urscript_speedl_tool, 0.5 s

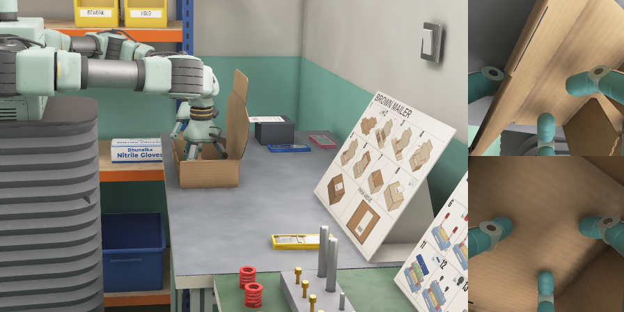R -81 521 1694, -1 100 0, -99 -1 -15, 70, tips 0 -43 146, 37 21 146, -37 21 146. L -116 520 1904, 4 97 -25, 93 -13 -34, 40, tips 0 28 133, 24 -14 133, -24 -14 132. Base. Camera 1288, 1 27 96, 100 -2 0

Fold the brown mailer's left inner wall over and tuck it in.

speedl(in_tool([0.000, 0.000, 0.000, 0.00, 0.00, 0.00]), a=5) # right
rq_move(123) # right
set_thumb([0.000, 0.000, 0.000]) # right
set_index([0.000, 0.000, 0.000]) # right
set_middle([0.000, 0.000, 0.000]) # right
speedl(in_tool([-0.041, 0.023, -0.056, -0.18, -0.34, 0.00]), a=5) # left
rq_move(186) # left
set_thumb([0.000, 0.000, 0.000]) # left
set_index([0.000, 0.000, 0.000]) # left
set_middle([0.000, 0.000, 0.000]) # left
set_base([0.000, 0.000, 0.000])
